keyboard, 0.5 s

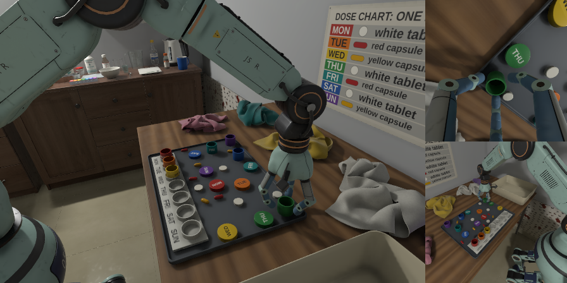R 150 403 424, -1 100 0, -56 0 83, 48, tips 0 -32 147, 28 16 147, -28 16 146. Camera 1220, -3 48 88, 100 6 0

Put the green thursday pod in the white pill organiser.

> f1 x11 thumb 0 7 0 index -4 -3 0 middle 4 -2 0
